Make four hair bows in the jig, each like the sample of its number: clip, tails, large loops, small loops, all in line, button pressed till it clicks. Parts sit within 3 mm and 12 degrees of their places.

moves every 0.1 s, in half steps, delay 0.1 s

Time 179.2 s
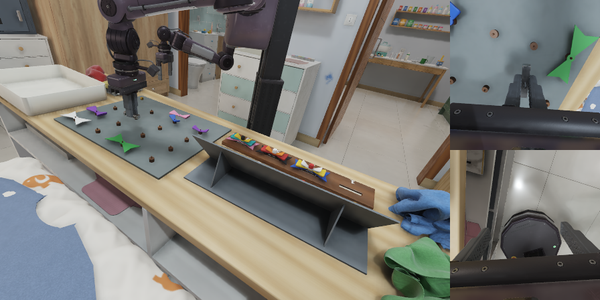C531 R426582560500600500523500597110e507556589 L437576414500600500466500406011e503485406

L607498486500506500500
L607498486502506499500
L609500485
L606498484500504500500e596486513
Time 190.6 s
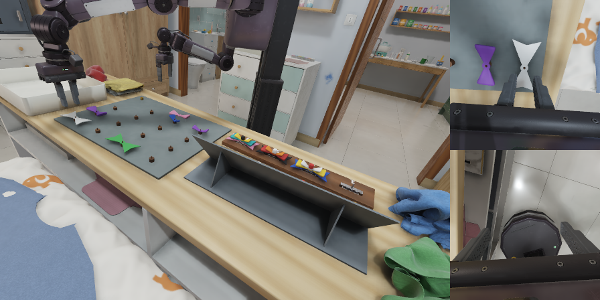C531 R426584560500600500523500597110e507557590 L381577423500600500445500416025e451490453

R501524502e494526499 Le498512501
R502520503e494522499 L508498505e499512503
R502510503e496514498 Le498508504
hold
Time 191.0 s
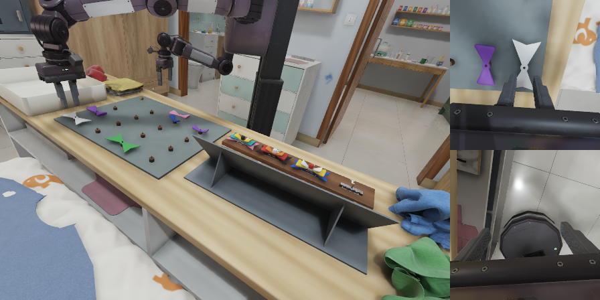C531 R426589560500600500523500597110e507563590 L380577423500600500445500416025e452492452

hold
R503500501
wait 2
L508508502499500498500
L511520502
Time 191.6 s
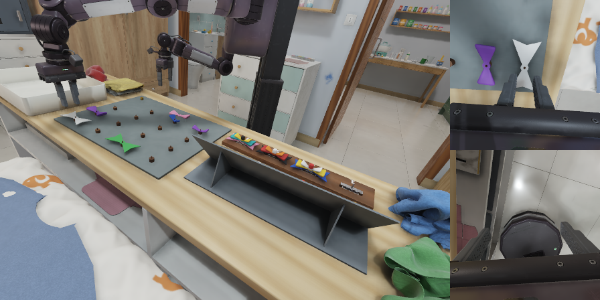C531 R426590560500600500523500597110e507563590 L381577423500600500445500416025e452492451

L509532504
L508540502
L509538504
L507528503
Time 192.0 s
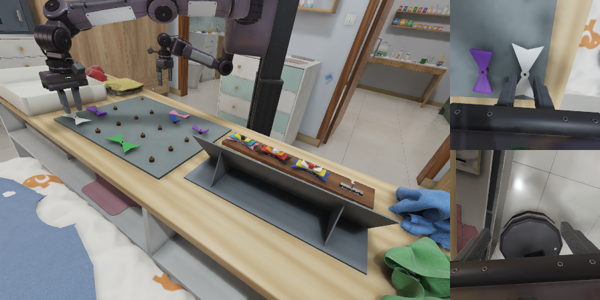C531 R426590560500600500523500597110e507563590 L381584423501600500445500416025e451497453

L505516504
L507510503
hold
hold
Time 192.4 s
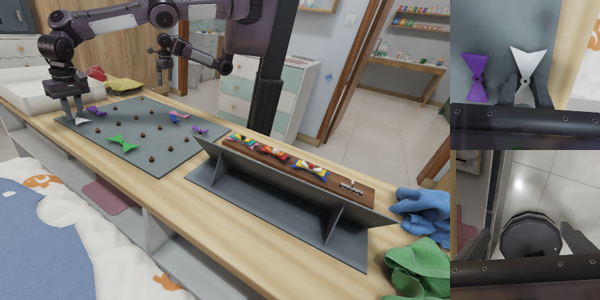C531 R426590560500600500523500597110e507563590 L382589423501600500445500416025e452500454

L505498504500502500492
hold
L507498503498500501491
L507496503
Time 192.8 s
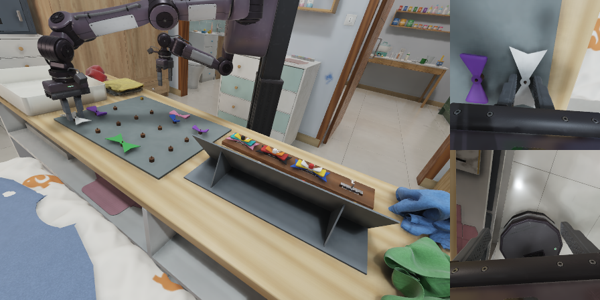C531 R426590560500600500523500597110e507563590 L382589423501600500445501417025e452501454

L507496503500500500493
L507496503
hold
hold
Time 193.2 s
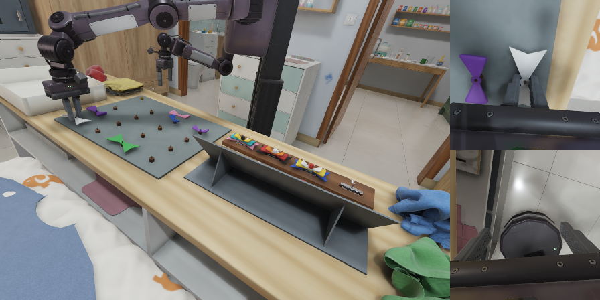C531 R426590560500600500523500597110e507563590 L382589423501600500445500417014e452501454

L505496504500500500494
L505494504
L507484503
L508470502
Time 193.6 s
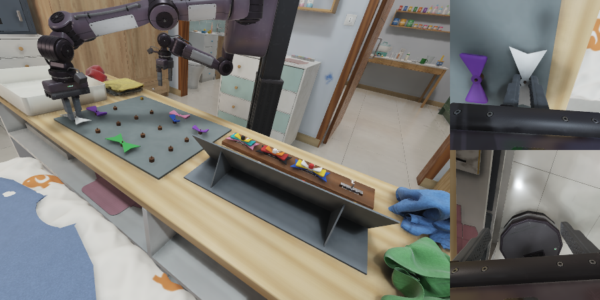C531 R426590560500600500523500597110e507563590 L381589423501600500445500417014e451501454

L515444502
L528432499500498500500e515434445
L552452496e545438407
L569480494e559466396
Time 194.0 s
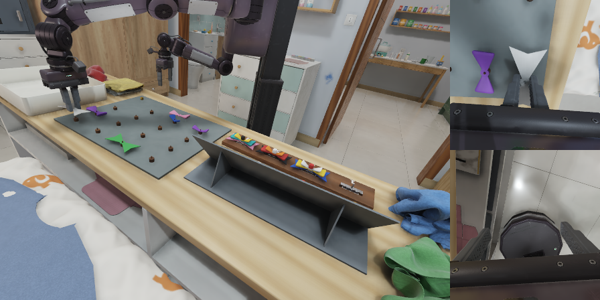C531 R426590560500600500523500597110e507563590 L383579423501600499445500416014e453491447

L574492493
L587496492500502500500
L601496490
L607496489
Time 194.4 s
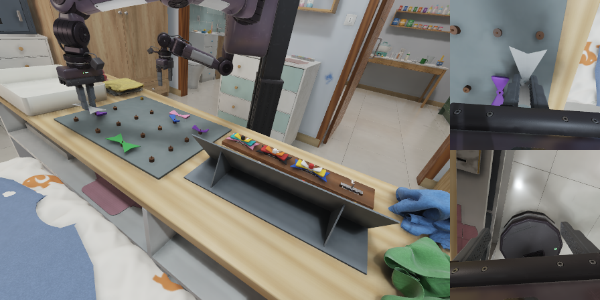C531 R426590560500600500523500597110e507563589 L399577420500600499445499416014e470485424

L608498488
L609498485
L609500485
L607498486
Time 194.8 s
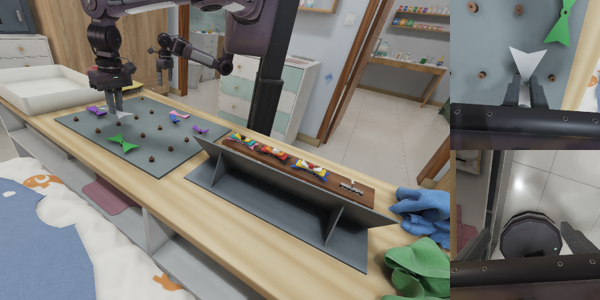C531 R426590560500600500523500597110e507563589 L423576417500600499445499417014e493485409

L607498486
L606498484
L606498484
L606498484
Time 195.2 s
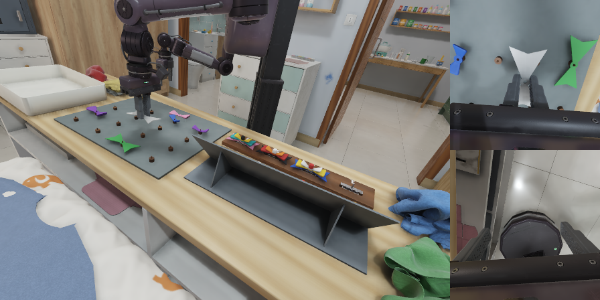C531 R426590560500600500523500597110e507563589 L443576414500600499445499417014e516489404

L609500485
L608498483e601500517
L606498484e598478523
Re498500501 L605498483e591460532
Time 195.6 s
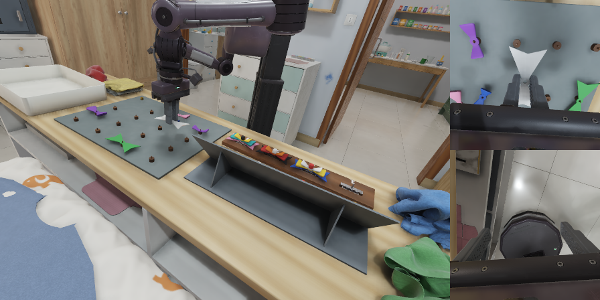C531 R426590560500600500523500597110e507563589 L469576409500600499445499417014e540492406

L605498483e584448539
L607498482e574434545
L606498480e570434550
L603496472
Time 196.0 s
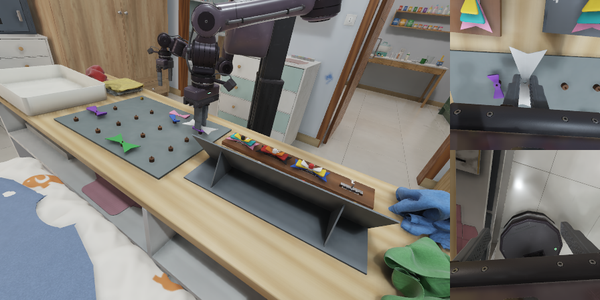C531 R426590560500600500523500597110e507564589 L493576405501600499445500417014e560481415

L601498464
L600500460
L599498458e539482546
L599498458e530486540
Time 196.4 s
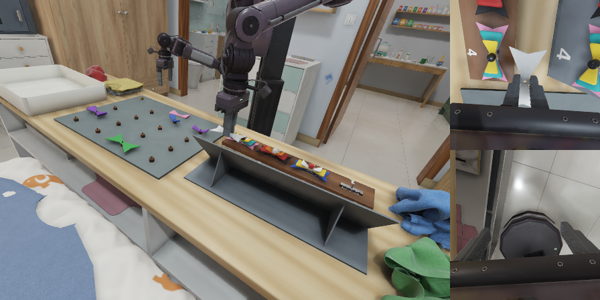C531 R426590560500600500523500597110e507563589 L515576398500600499445500417014e573472427

L599498458e525484536
L598498457e508472523
L598498457e489450512
L598498457e478448502
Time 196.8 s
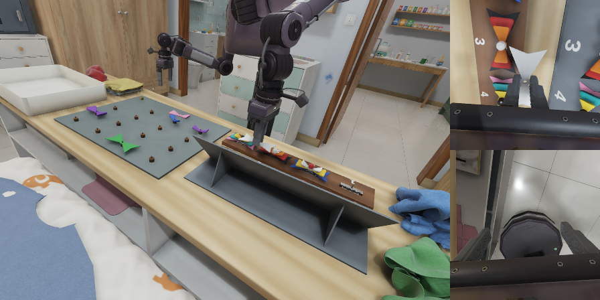C531 R426590560500600500523500597110e507563589 L536576388500600500445500417014e578467435

L597496459e476460496
L599498458e471466488
L601498457e463472479
L598498457500502500500e473492477
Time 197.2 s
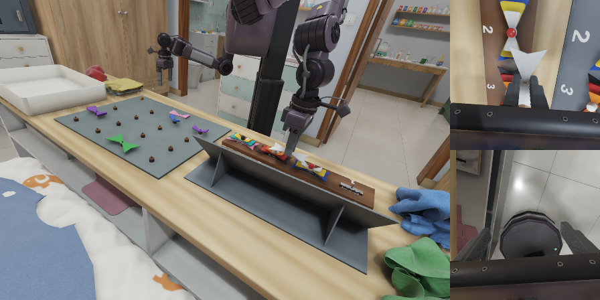C531 R426590560500600500523500597110e507563589 L558576378500600500445500417014e573457434

L598496457
L596502458
L596510458
L585514462
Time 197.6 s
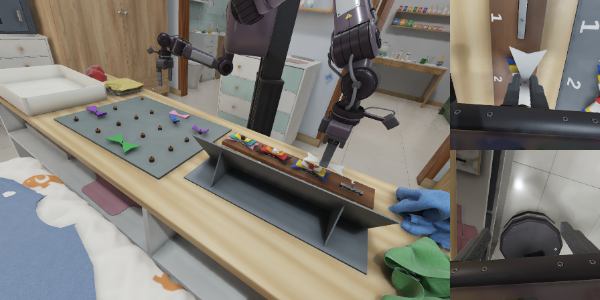C531 R426590560500600500523500597110e507563589 L579576368500600500444500417014e569459429

L572514468
L553510478
L532504487
L516500495
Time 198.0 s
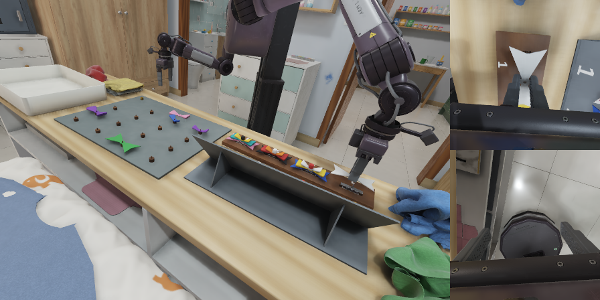C531 R426590560500600500523500597110e507563589 L595579361500600500444500417014e569468424

L506498501
hold
hold
L498508501
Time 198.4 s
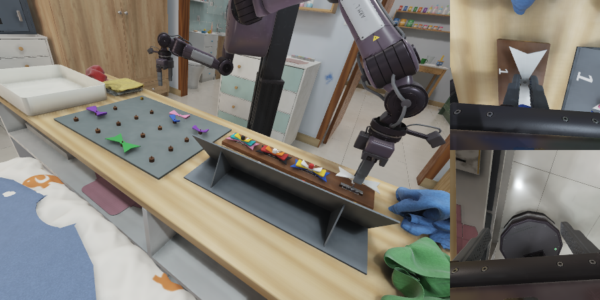C531 R426590560500600500523500597110e507563589 L597579360500600500444500417014e569469423

L496518500
L497520502
L499516503
L501512502
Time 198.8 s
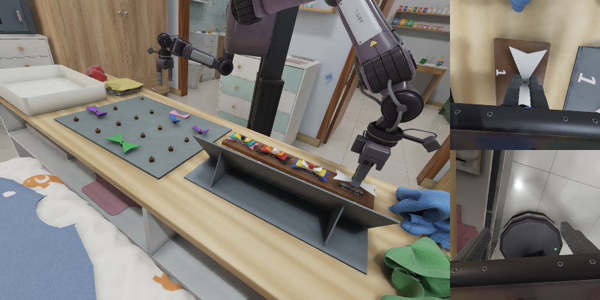C531 R426590560500600500523500597110e507563589 L596582360500600500444500417014e569472423

L501510502
L501512502
L501510502
L501506502
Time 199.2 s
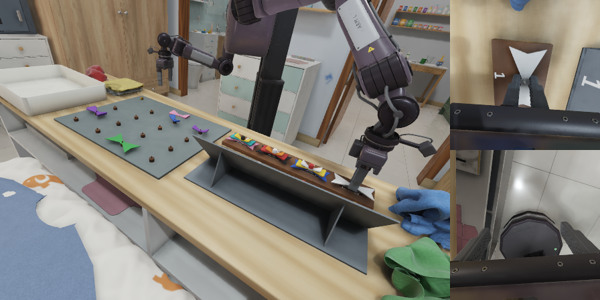C531 R426590560500600500523500597110e507563589 L596586360500600500444500417014e569474422

hold
hold
L499498503500500500511
hold
L501498502
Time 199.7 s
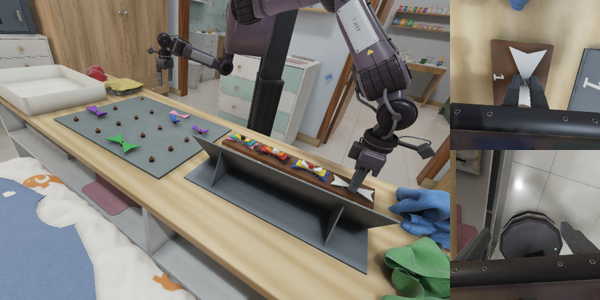C531 R426590560500600500523500597110e507563589 L596587360500600500444500417014e569475422

hold
hold
hold
L499496503
L499482503
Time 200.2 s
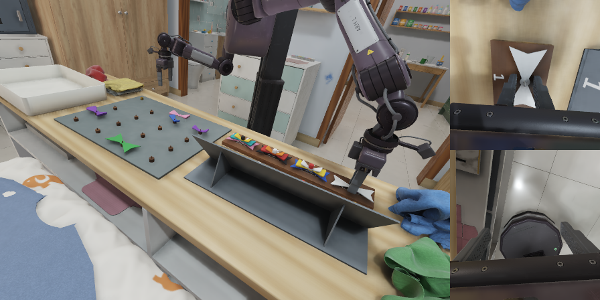C531 R426590560500600500523500597110e507563589 L596587360500600500444500417025e569475422

L499464506
L483450518e508458521
L461446532500498500500e512442533
L437464547500496500500e509442537
